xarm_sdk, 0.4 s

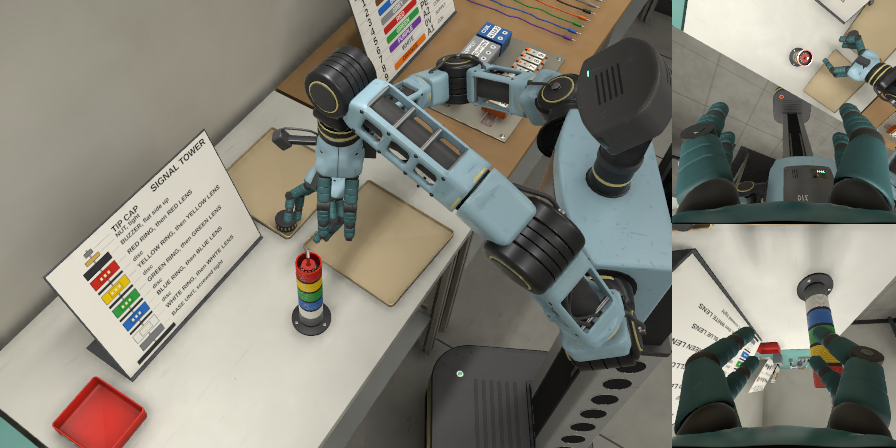R 546 -80 178, 35 54 -76, -83 56 1, 60, tips 19 -38 131, 19 38 132, -19 38 131, -19 -37 131. L 469 99 516, 0 0 -100, 0 -100 0, 112, tips 19 66 131, 19 -66 131, -19 -66 131, -19 66 131. Base. Camera 421 740 1331, 5 -58 -81, -100 -9 0
right.set_servo_cartesian([546.2, -80.5, 178.0, 179.4, 40.3, -124.1])
right.set_gripper_position(459)
right.move_thumb(18.9, -38.3, 131.1)
right.move_index(18.6, 38.1, 131.6)
right.move_middle(-18.6, 37.7, 131.0)
right.move_ring(-18.6, -37.5, 131.0)
left.set_servo_cartesian([468.6, 99.1, 515.6, 179.9, 0.1, 0.0])
left.set_gripper_position(850)
left.move_thumb(18.6, 66.1, 131.0)
left.move_index(18.6, -66.1, 131.0)
left.move_middle(-18.6, -66.1, 131.0)
left.move_ring(-18.6, 66.1, 131.0)
base.move(0.0, 0.0, 0.0)

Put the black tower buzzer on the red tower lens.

right.set_servo_cartesian([592.2, -187.8, 99.6, 179.9, 39.7, -153.3])
right.set_gripper_position(455)
right.move_thumb(18.9, -38.1, 131.1)
right.move_index(18.6, 37.8, 131.6)
right.move_middle(-18.6, 37.2, 131.0)
right.move_ring(-18.6, -37.6, 131.0)
